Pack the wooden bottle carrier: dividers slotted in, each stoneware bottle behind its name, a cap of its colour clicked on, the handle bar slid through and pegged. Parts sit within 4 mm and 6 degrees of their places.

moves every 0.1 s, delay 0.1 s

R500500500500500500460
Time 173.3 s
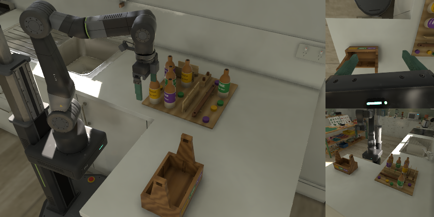C541 R486669467500600500539500592110e397611489

R501499505500500500460
R502497512500500500460
R505498526500498500500
R509501540500494500500
R512504549501490501460
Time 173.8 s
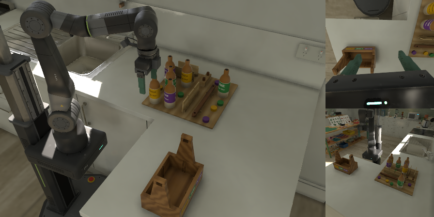C541 R488668472500600500538500593091e397611489

R513506551501487501460
R513508549501484501473
R512509547501482501500
R513509545501481501500
R513510544501481501500
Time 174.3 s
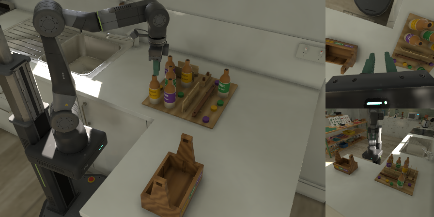C541 R496672502498600500509501600024e404611492

R514511544501481500500
R516511543501481500500
R517513542500482500500
R518515540500482500500
R520518538501481500500
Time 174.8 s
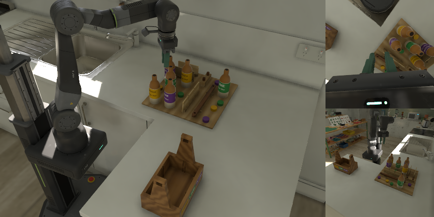C541 R505679526497600498473501596024e416614500

R523520535501481499500
R525523530501482499500
R527526526501482499500
R529530520501482499500
R529533515501481499500
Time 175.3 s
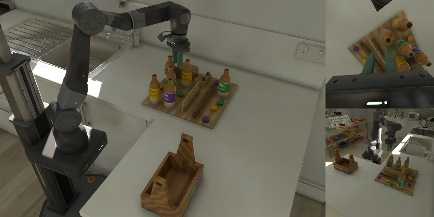C541 R519692543498600498441500581024e432620511

R528535511501481499500
R527537510502482499500
R524541512501483499500
R521544515501485499500
R517542516501489499500
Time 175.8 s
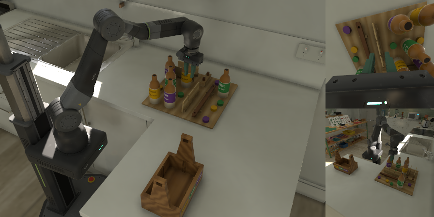C541 R534714551499600499417500556024e448631520

R512537515501493499500
R506528511
R502519506500499499500
R500509502
hold
